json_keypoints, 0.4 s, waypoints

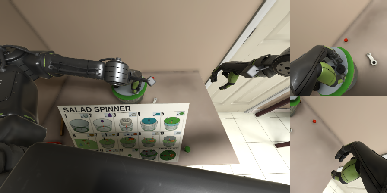R 453 -268 197, -1 0 -100, 90 45 -1, 33, tips 15 23 124, 24 71 125, 7 70 125, -10 40 66, -21 39 60. L 414 100 142, 1 0 -100, -99 12 0, 31, tips 15 -24 124, 23 -70 125, 7 -70 125, -10 -40 66, -22 -39 59. Base. Head 9 56. Camera 93 9 561, 55 8 -83, 15 -99 0
{"right": {"points": [453.8, -267.9, 316.7, 429.4, -279.9, 196.8, 476.9, -256.3, 196.5], "thumb": [14.8, 22.6, 124.1], "index": [23.6, 70.8, 124.9], "middle": [6.9, 70.5, 124.7], "ring": [-9.9, 39.9, 66.3], "little": [-21.1, 39.0, 59.6]}, "left": {"points": [413.6, 100.5, 261.9, 388.9, 103.5, 141.8, 439.5, 97.5, 142.1], "thumb": [15.1, -24.0, 124.1], "index": [23.3, -69.9, 124.8], "middle": [6.5, -70.0, 125.0], "ring": [-9.8, -40.1, 66.1], "little": [-21.7, -38.9, 59.4]}, "base": [0.0, 0.0, 0.000], "head": [0.150, 0.978]}

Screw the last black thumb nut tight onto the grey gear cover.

{"right": {"points": [453.7, -267.4, 317.0, 429.3, -279.4, 197.1, 476.8, -255.8, 196.9], "thumb": [14.6, 22.3, 124.1], "middle": [6.8, 70.6, 124.7], "ring": [-9.9, 39.9, 66.1], "little": [-20.8, 38.9, 59.6]}, "left": {"points": [411.5, 100.7, 261.9, 391.8, 103.7, 141.7, 434.1, 98.6, 142.2], "thumb": [15.1, -28.0, 124.1], "index": [23.3, -66.9, 124.8], "middle": [6.5, -65.0, 125.0], "ring": [-9.9, -40.3, 65.7], "little": [-21.3, -39.3, 59.0]}, "base": [0.1, 0.0, 0.000]}
